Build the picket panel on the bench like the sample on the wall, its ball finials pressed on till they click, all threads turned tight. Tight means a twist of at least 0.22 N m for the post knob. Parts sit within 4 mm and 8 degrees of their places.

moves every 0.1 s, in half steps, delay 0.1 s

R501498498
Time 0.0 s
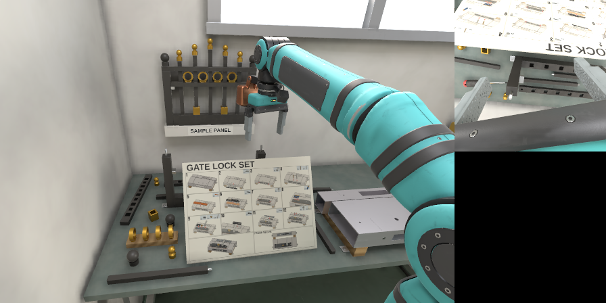C526 R530570417500600500412500453110

B505500500
B518500500
B534500500
B544500500
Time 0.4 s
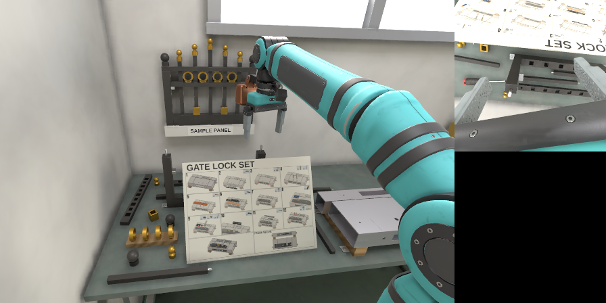C526 R528570420500600500412500453110

B544500500
B533500500
B516500500
hold
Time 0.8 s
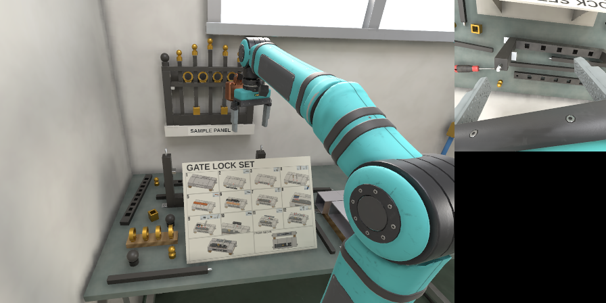C526 R520571435500600500412500453110

hold
hold
hold
hold
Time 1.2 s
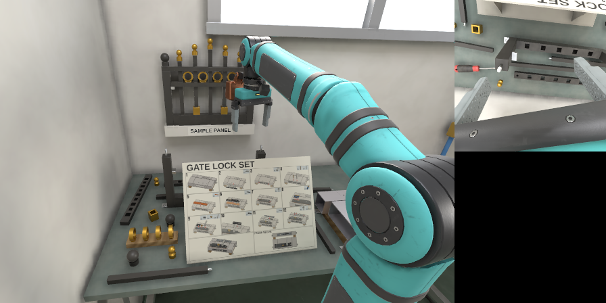C526 R520570434500600500412500453110

hold
hold
R473504491505496507500
R441512483511492517460
R400528471518490527460
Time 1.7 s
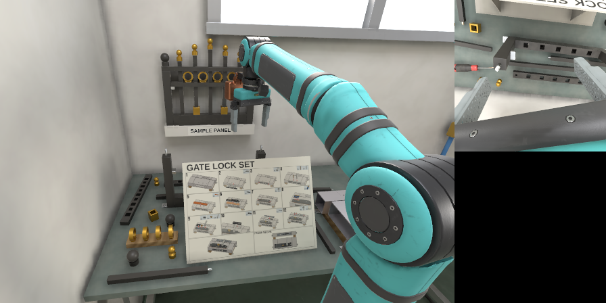C526 R519571434498600501412499452110

R373542462521488533460
R355554458525486535460
R348562454525484535472
R348564450524484532500
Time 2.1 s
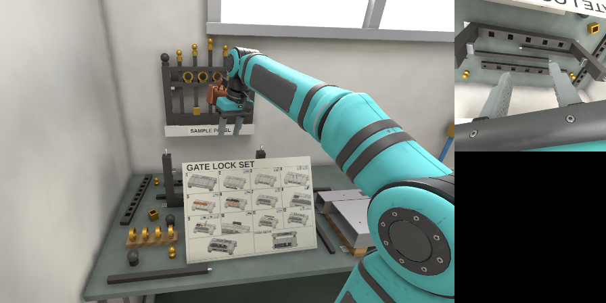C526 R499578429481598512417491445042

R350564446521484529500
R353564441515480519500
R358566434507478508500
R366572427493476487500
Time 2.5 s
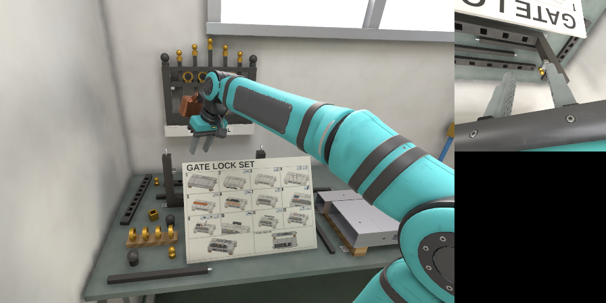C526 R475588421467592520424486436041

R378584427481476472500
R392602443472482459500
R405618467471492456500
R414632492477502461500
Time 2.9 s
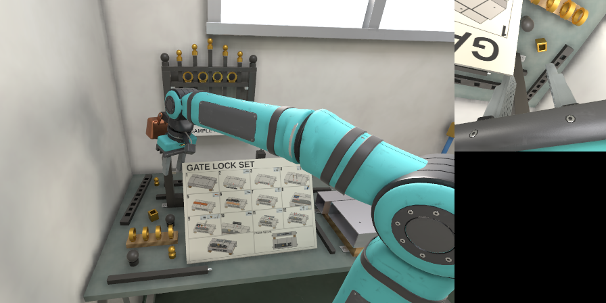C526 R455603410480598507430491429041

R420638511483510471500
R427636524492514480500
R433630531497518487500
R444612530502516492500
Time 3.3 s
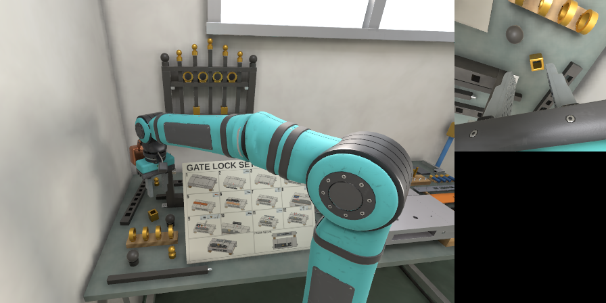C526 R442625412497600499426497433041

R456588525503514495500
R474552516
hold
R499506502
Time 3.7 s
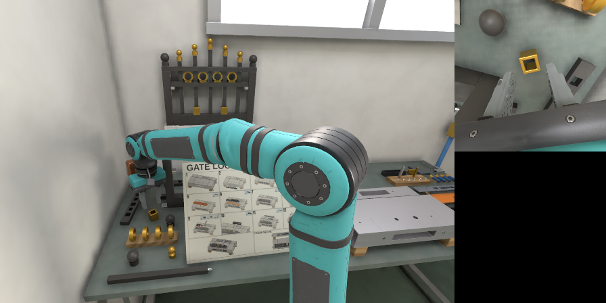C526 R435639416500600500421500439041

hold
hold
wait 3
R504494497
hold
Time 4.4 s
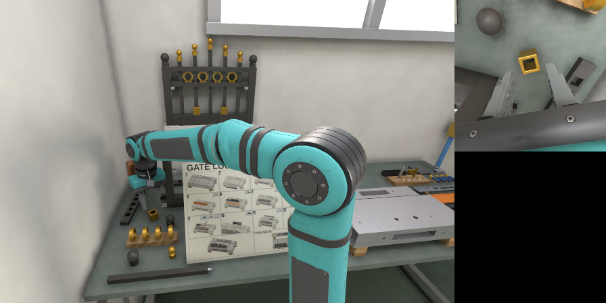C526 R435640416500600500421500439041

hold
R503496499
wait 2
R503522499
R502546501
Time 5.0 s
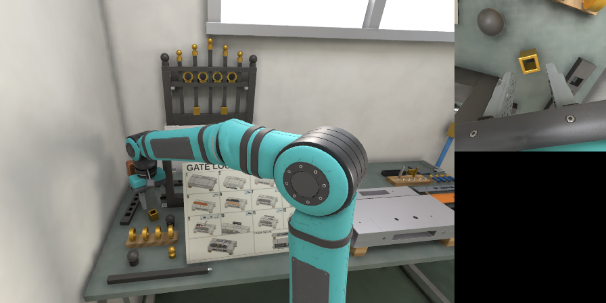C526 R435639416500600500421500439041

R502562501500498500500
R502560501
R502544501
R503530499
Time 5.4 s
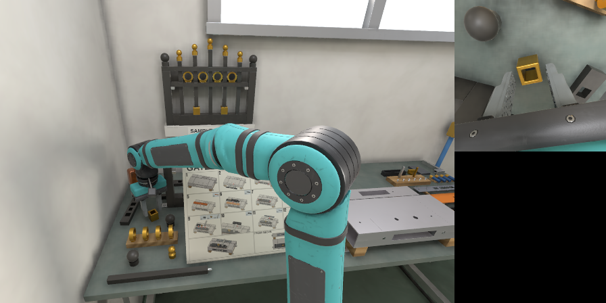C526 R435649416500600500421500438041

R502516501
hold
R503502499
hold
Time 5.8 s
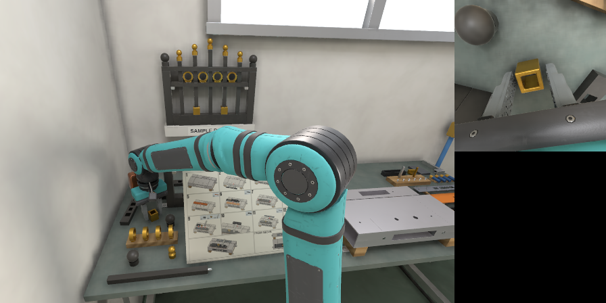C526 R435652417500600500421500438041

R503498499500500500460
hold
hold
hold
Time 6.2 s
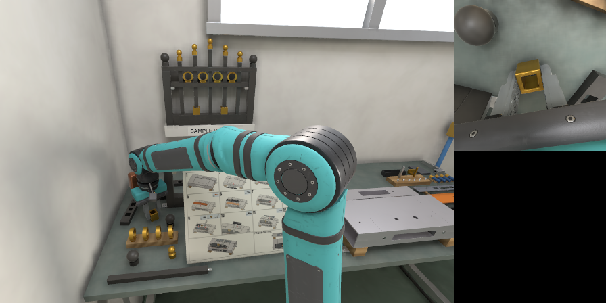C526 R435652416500600500422500438028

R503490499
R503480499
R503466499
R503454499
R503454499
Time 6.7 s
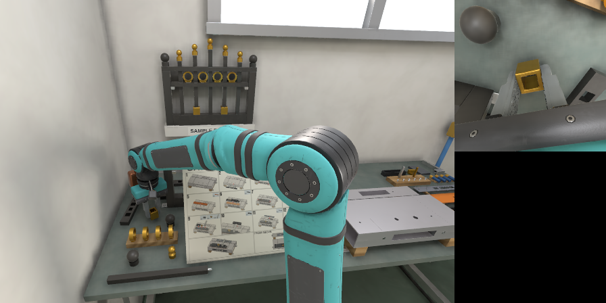C526 R435649416500600500421500438028

hold
hold
hold
hold
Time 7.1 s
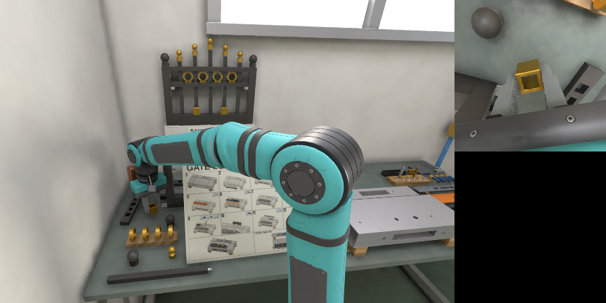C526 R435645416500600500421500438028

R501466498502500501500
R501434498502498501500
R497388496505496503500
R498358495506496505500
R510340494502506505500
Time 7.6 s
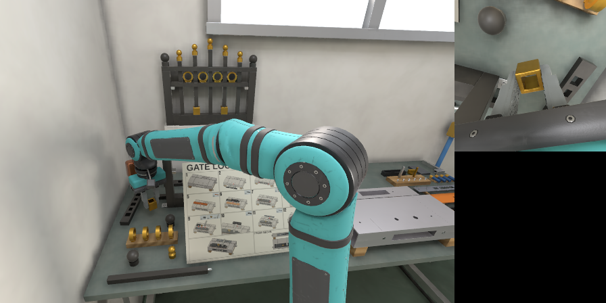C526 R435637416500600501422500437028

R530338498494518504500
R562352516486532502500
R592370536485540499500
R616398559488544496500
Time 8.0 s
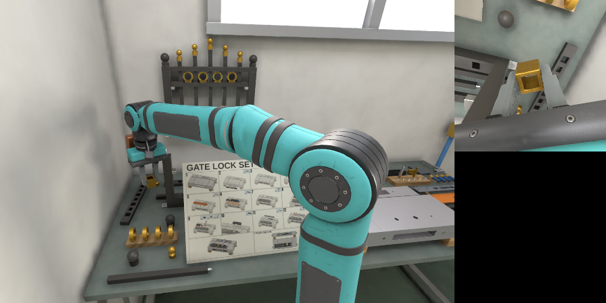C526 R438612416497600500418498443028

R631428573496544495500
R634472582501542494500
R631514582505538494500
R613566573507534495500
